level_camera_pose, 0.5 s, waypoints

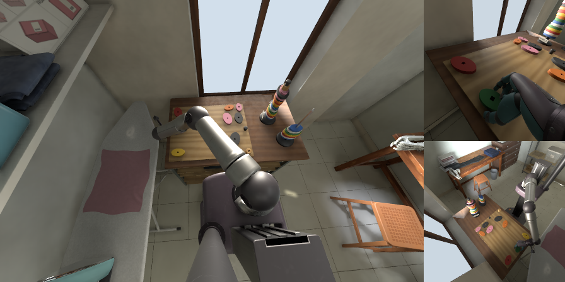R -264 890 564, -22 91 36, 85 0 53, 37, tips 16 11 124, 15 83 126, 6 44 74, -10 40 66, -21 39 59. Base. Camera 1712, 0 89 46, 100 0 0
R434722391478591536585500553037t500500500i500500500m500500500r500500500l500500500 B500500500

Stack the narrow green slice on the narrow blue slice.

R434723391478591536585500553028t499505500i500492500m500500499 B500499500
